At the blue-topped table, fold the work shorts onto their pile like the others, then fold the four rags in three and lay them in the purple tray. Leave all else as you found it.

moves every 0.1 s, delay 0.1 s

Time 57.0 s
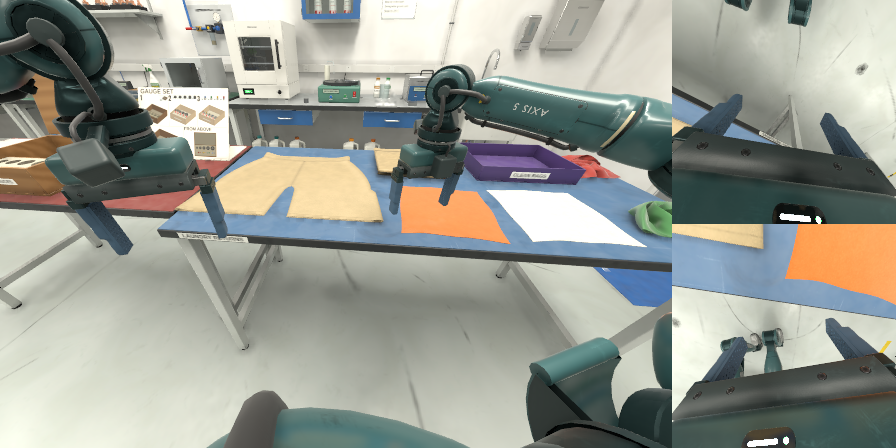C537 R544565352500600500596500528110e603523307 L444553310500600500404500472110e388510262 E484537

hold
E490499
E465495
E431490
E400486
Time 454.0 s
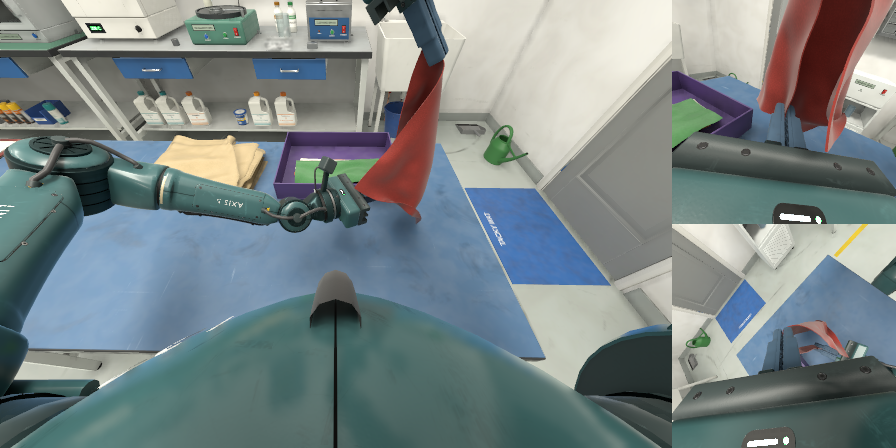C552 R535525341562577485450525417002e545480289 L529586344591507541541500409002e414548308 E500552

Le492521492
Le492522491
R500501500500499501500 L495498500500501501500e491514492
R500504499500495505500 L485496499499504505500
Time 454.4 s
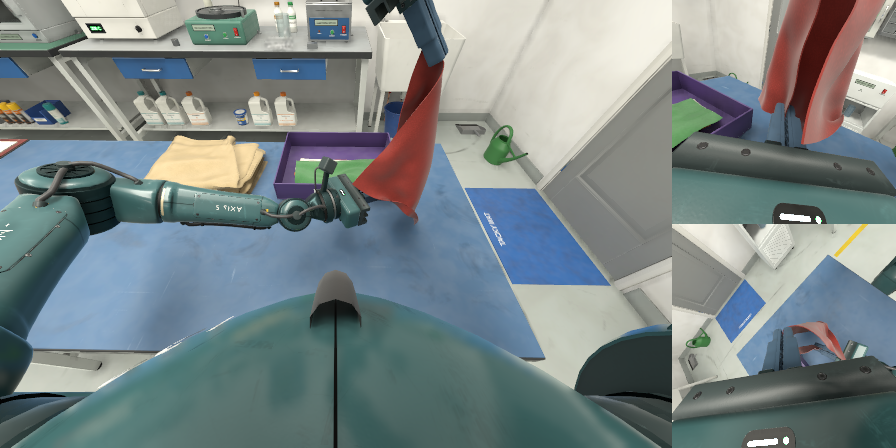C552 R535525341562577485450525417002e545480289 L529586344591508541541500409002e411556306 E500552

R500505498501492507500 L476493499498506508500
R500506497501491508500 L473492498497507509500
R500507497501491508500 L474493498497507510500
R500507498500491509500 L474493499497507510500
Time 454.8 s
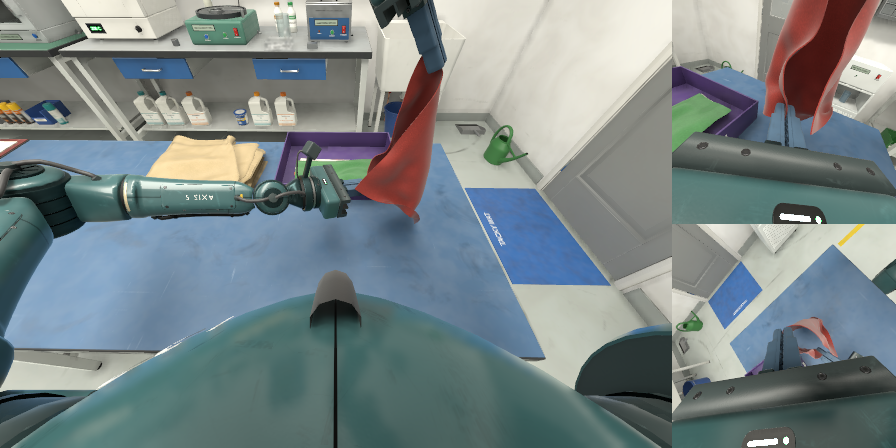C552 R535527340555583493457521412002e551477287 L519584344592520533533501406002e402553301 E500552

R500507498501491509500 L473492499497507510500
R500507498501491508500 L472494498497507510500
R499507496500492508500e523499498 L474492496497507510500
R499506493499493508500e525502501 L476488492497506513500
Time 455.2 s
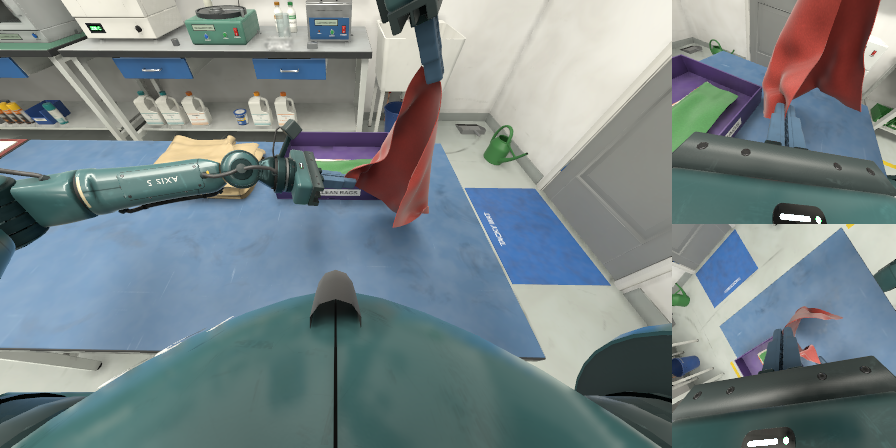C552 R535530339545589501467518407002e559475284 L507581343591534523524501403002e393552295 E500552

R499505491498493507500e523502499 L478484489498505516500
R498504489498493507500 L479483488498505517500
R498504489498493507500 L479483487498505516500
R498505490498493507500 L478483488498505516500
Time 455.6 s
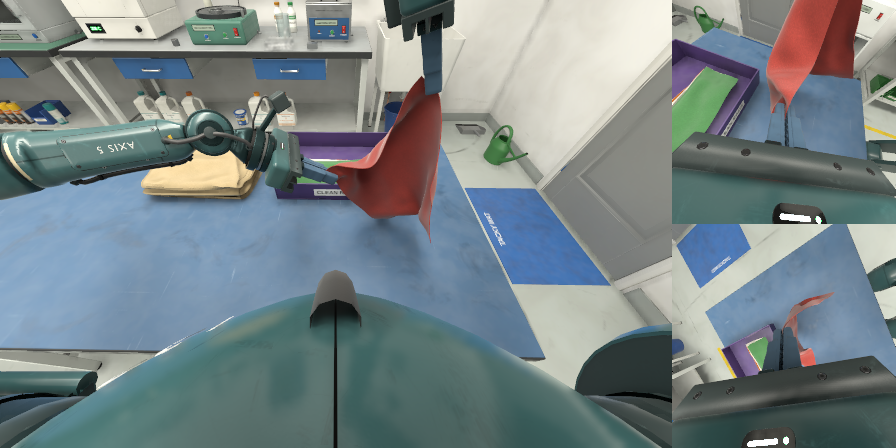C552 R534532335535594503475513404002e569475284 L498574339583554514516502401002e389539293 E500552

R498505490498493507500 L479483488498506516500
R498505490498493507500 L479483488498506516500
R498505490498493507500 L479483488498505517500
R498505489498493507500 L478483488498505517500
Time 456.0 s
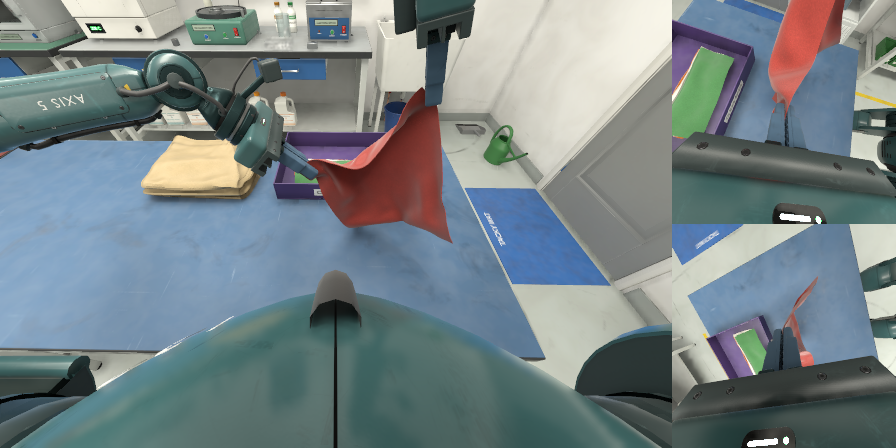C552 R533534331525597504484508402002e576476282 L489566333569572507508502400002e387529291 E500552

R498505488499494507500 L480483486498504516500
R498505484499496506500 L485483482498503516500
R498505481498497505500 L489484479499502516500
R499506479498497505500 L490484478500501516500
